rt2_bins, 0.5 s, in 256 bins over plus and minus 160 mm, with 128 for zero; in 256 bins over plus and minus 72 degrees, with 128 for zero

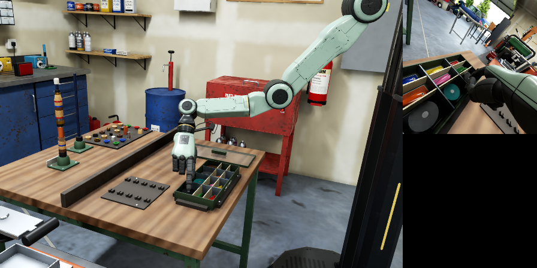R 624 217 31, -1 5 -100, -10 99 5, 0, tips 42 93 113, 37 132 145, 7 48 77, -14 45 71. Base. Camera 396 1270 562, 16 -93 -32, -98 -19 5

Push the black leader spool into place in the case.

0 127 129 124 128 128 128 255 128 128 128 128 128 128 128 128 128 128 128 128 128 128 128
